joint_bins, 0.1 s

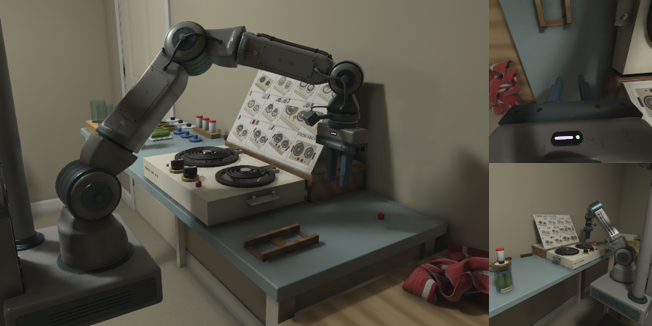R joints -6 37 -53 82 29 77 -50, 549 -250 105, -2 0 -100, -4 100 0, 30. Torso joints 404. Base. Camera -83 -899 412, 49 82 -29, 86 -51 0

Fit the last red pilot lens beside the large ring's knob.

140 143 133 101 135 138 133 69 128 128 128 128
